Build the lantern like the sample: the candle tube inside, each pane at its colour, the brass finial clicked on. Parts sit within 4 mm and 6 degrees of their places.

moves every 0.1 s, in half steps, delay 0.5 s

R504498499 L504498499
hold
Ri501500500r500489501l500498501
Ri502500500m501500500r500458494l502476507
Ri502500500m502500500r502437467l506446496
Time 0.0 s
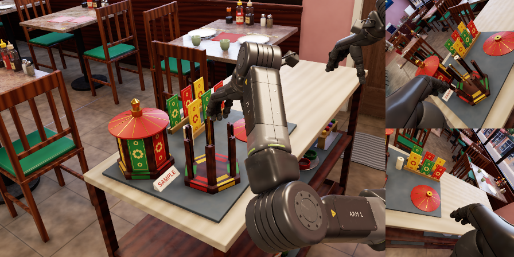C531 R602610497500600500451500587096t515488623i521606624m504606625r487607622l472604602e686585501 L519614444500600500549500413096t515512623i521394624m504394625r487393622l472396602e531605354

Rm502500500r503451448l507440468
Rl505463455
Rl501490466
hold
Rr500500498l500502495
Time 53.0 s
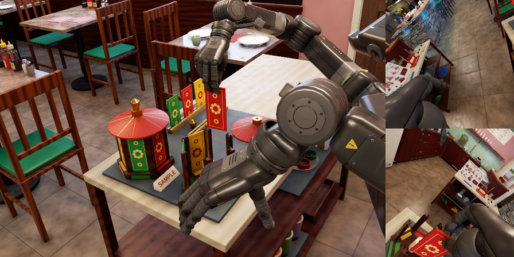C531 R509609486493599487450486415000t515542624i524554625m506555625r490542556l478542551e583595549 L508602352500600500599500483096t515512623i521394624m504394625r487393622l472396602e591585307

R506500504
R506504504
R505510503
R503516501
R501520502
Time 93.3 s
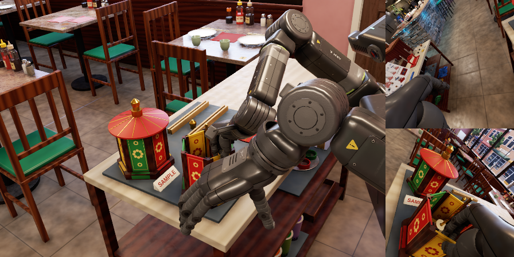C531 R509645456491599512455485588002t514537624i524554626m506555625r490543556l478542551e560576494 L508602352500600500599500483096t515512623i521394624m504394625r487393622l472396602e591585307

R559448579495494497500r500501503l501498504e559468588
R569474593497494497500r500500502l501499503
R576490599497496497500r500500502l501499503
R576496599497496497500
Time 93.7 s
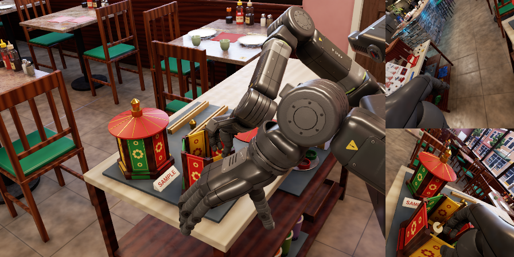C531 R510639457491599512454485587024t514527624i523567626m506567625r490542560l478541553e561574495 L508602351500600500599500483096t515512623i521394624m504394625r487393622l472396602e591585307

R574498600497496497500r500499501l500500502
R574498600499494496500e580522604
R572502600498496494500e585532600
R568506601498496494500e588546599
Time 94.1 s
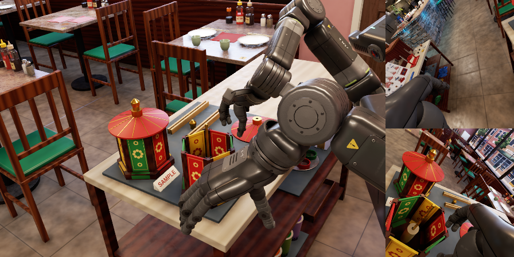C531 R521631471492599509450488586048t515516625i523578626m506579625r490541564l479539557e572569511 L508602352500600500599500483096t515512623i521394624m504394625r487393622l472396602e591585307

R559518605496496495500e587566599
R547530609497494497500
R533546609497494497500
R519556606499496496500e562622578
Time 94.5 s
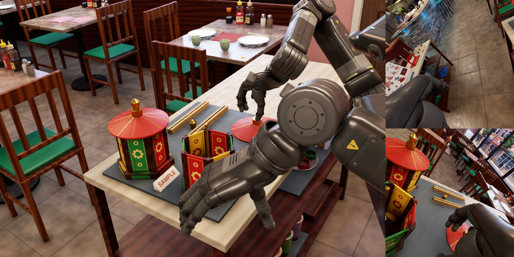C531 R536631490493600507447491584048t515515625i523579626m506579625r490540566l478539560e586572532 L508602352500600500599500483096t515512623i521394624m504394625r487393622l472396602e591585307

R507564601499496496500
R500570599497496497500
R496572599497496497500
R496572599497496499500
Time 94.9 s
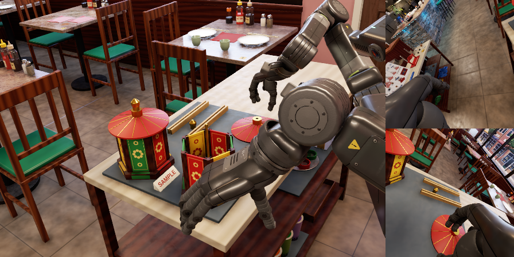C531 R547635510495600504444494582048t515515625i523579626m506579625r490540566l478539560e604584551 L508601352500600500599500483096t515512623i521394624m504394625r487393622l472396602e591585307

R497568592499496498500
R499566583499496498500
R497558565
R497550547500498500500
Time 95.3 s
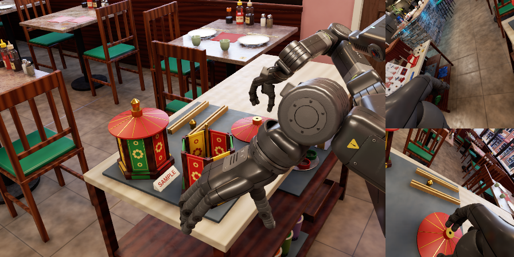C531 R548648529498600501441498581048t515515625i523579626m506579625r490540566l478539560e617607564 L508602352500600500599500483096t515512623i521394624m504394625r487393622l472396602e591586307

R498530524
R499512509500500500500
hold
hold
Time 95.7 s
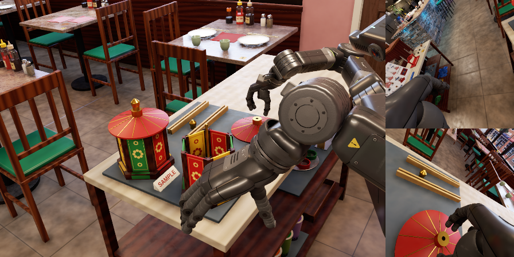C531 R548661547500600500439500579048t515515625i523579626m506579625r490540566l478539560e630626567 L509601352500600500599500483096t515512623i521394624m504394625r487393622l472396602e591585307

hold
R500498500
R500504500t500501500m501499500
R497516499t501513498i500494499m500494499r500500499l501500499
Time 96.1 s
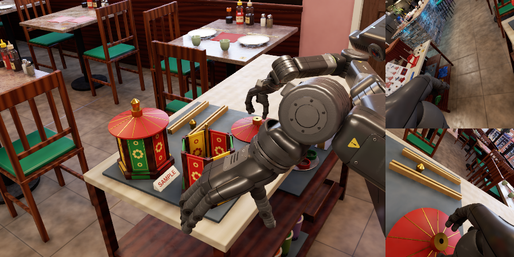C531 R548667551500600500438500579048t515515625i523579626m506579625r490540566l478539560e634631566 L509601352500600500599500483096t515512623i521394624m504394625r487393622l472396602e591585307

R497528497t500503500i500498500m500498500r500500501l501500500
R497532497t500508499i500496500m500496500r500501500
R499526498t499496500i501500500m500500501r500500501
R500514500
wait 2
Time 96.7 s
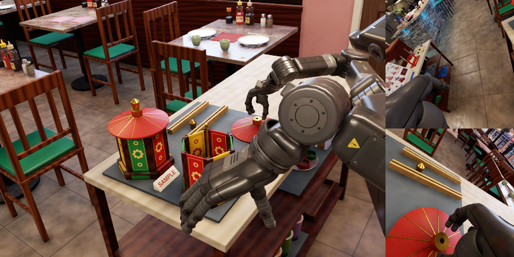C531 R548668551500600500438500579043t515519624i523577625m506577625r490540566l479539560e634631566 L509601352500600500599500483096t515512623i521394624m504394625r487393622l472396602e591585307

hold
hold
hold
R497498499
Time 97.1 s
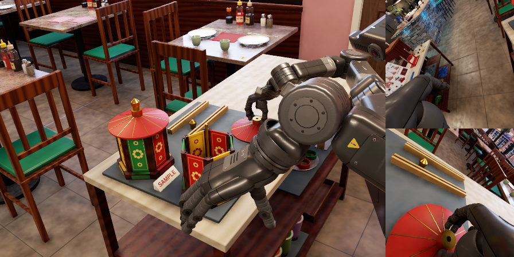C531 R548673551500600500438500579039t515521624i524575625m506575625r490540566l479539560e634632566 L509601352500600500599500483096t515512623i521394624m504394625r487393622l472396602e591585307

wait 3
R500498500t500502501i500498501m500497500
R500496500t500508501i500492501m500491500
Rt500502500i499499500m500498500r500500499
Rt501513497i499493498m500493498r500500498l500500498
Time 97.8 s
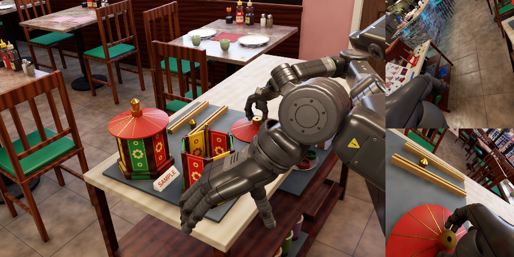C531 R548673551500600500438500579041t515519624i524575625m506575626r490540567l479539560e634631566 L509601352500600500599500483096t515512623i521394624m504394625r487393622l472396602e591585307

Rt500504500i500494500m500495500r500500499l499500500
Rt500498500i500496500r500500501
Rt501505499i500499500m500497499r500500501
R499496498t502518495i499496498m500494497r500501498l501501498
R498476494500498500500t503529491i498491497m500490495r500500497
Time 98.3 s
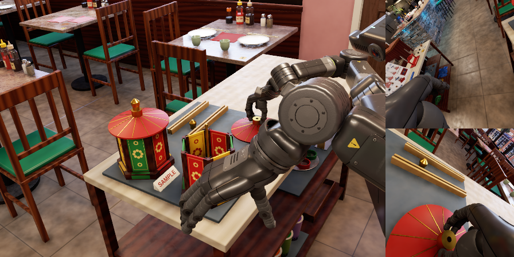C531 R548673551500600500438500579031t515524625i524570626m506569626r490540566l479539560e634631566 L509601352500600500599500483096t515512623i521394624m504394625r487393622l472396602e591585307

R494452487t502527491i498490497m500488495r500500497l501501497
R480428467500492500500t502526491i498486496m499485494r500500497l501500498
R469416445500488500500m499484494r500500497l500500498
R457410428500482500500r500500497l500500498
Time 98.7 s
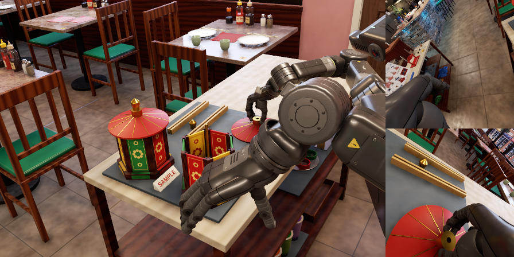C531 R548673551500600500438500579028t515524624i524567625m506567626r490540566l478539560e634631566 L509601352500600500599500483096t515512623i521394624m504394625r487393622l472396602e591585307

R455412422500482500500i499487496m500485494r500500497l500500498
R454414421500482500500
R456414420500482500500t501527490r500501497l500501498
R456414420500482500500
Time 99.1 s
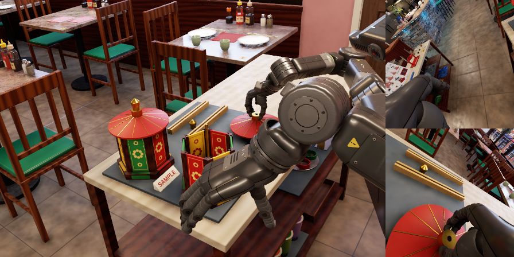C531 R546666548500600500437500577024t516528624i523567625m506568625r490540562l479540556e631628567 L509601352500600500599500483096t515512623i521394624m504394625r487393622l472396602e591585307

R457414422500482500500
R457414422500480500500r499501499l500501498
R457418422498480501500
R455418418498480501500e445432449
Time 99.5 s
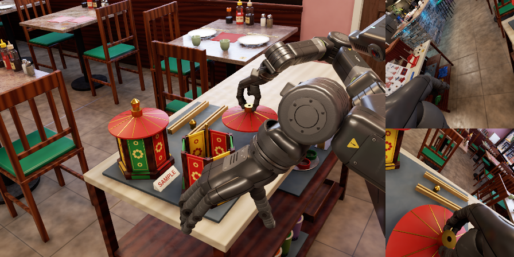C531 R538649534500600500428500570024t516528624i524566625m505567625r490540559l479540554e617613566 L508602352500600500599500483096t515512623i521394624m504394625r487393622l472396602e591585307

R453420417500482500500r500502499e445434443
R451428413501482502500e443440437
R448442408501482502500e440450436
R446458402499480503500e439458432
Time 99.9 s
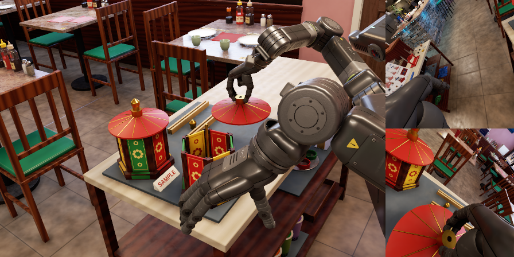C531 R529633519500600500420500560024t516528624i524566625m505567625r490541557l478541552e604599559 L508602352500600500599500483096t515512623i521394624m504394625r487393622l472396602e591585307

R442474399498480501500e436468429
R444488403500482500500e436478429
R448498408500484500500e441484431
R457510424499486503500
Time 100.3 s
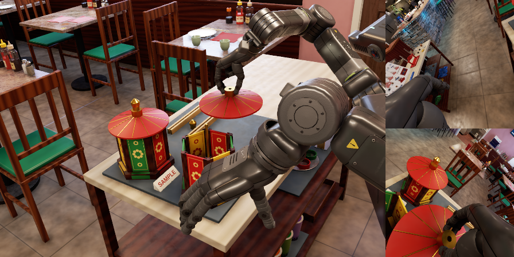C531 R519618503501600500413500549024t516528624i524566625m505567625r490543556l478542551e592586548 L508602352500600500599500483096t515512623i521394624m504394625r487393622l472396602e591586307

R471516445499490503500t500526491i498488497
R486512471
R497502491
hold
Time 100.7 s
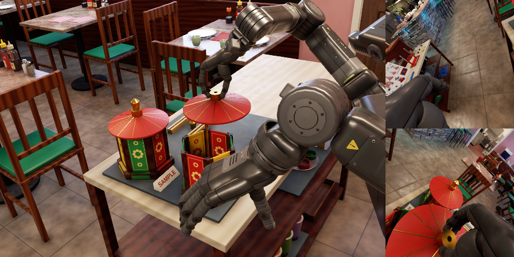C531 R508612483501600500407500538024t516528624i524566625m505567625r490543556l478542551e579579535 L508602352500600500599500483096t515512623i521394624m504394625r487393622l472396602e591586307

hold
hold
Rt501525491i498490496m500486494
hold
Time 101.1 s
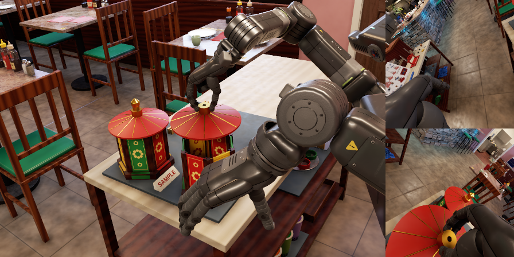C531 R500615471500600500405500531024t515528624i524566625m505567625r490543556l478542551e572579527 L508602351500600500599500483096t515512623i521394624m504394625r487393622l472396602e591585307

R504498505
hold
R505496503t501526490i498489497m500485494
R504496501
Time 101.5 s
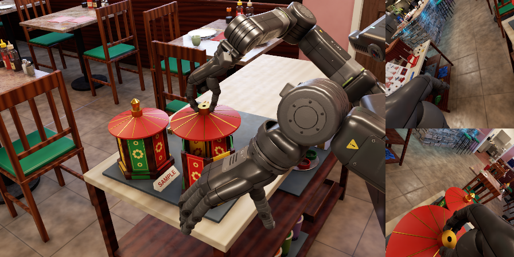C531 R500615471500600500405500531024t515528624i524566625m505567625r490543556l478542551e572579526 L508602352500600500599500483096t515512623i521394624m504394625r487393622l472396602e591585307

hold
hold
R504498499502494499500
R503498497502488499500
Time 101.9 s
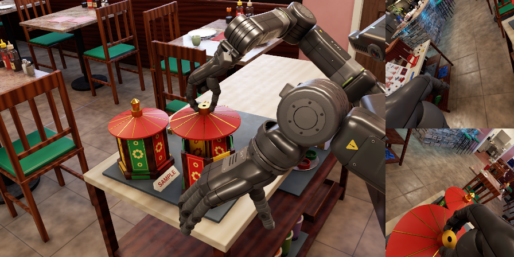C531 R500615471500600500405500531024t515528624i524566625m505567625r490543556l478542551e572579527 L508602352500600500599500483096t515512623i521394624m504394625r487393622l472396602e591585307

R504502499
R503504501
R503512503
R503514501
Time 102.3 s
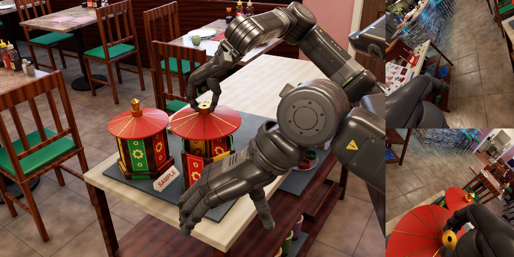C531 R501615471500600500405500531024t515528624i523566625m505568625r490543556l478542551e572579527 L508602351500600500599500483096t515512623i521394624m504394625r487393622l472396602e591585307

R503510501
R503502501500500500500
hold
hold
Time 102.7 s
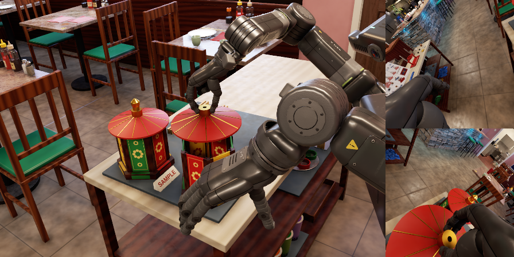C531 R501616471500600501403500526024t515528624i523566625m505568625r490543556l478542551e571580527 L508602352500600500599500483096t515512623i521394624m504394625r487393622l472396602e591585307

R503518503
R503540503499498503500
R503556503e496518514
R503556503e495516510
R503544501e494514506
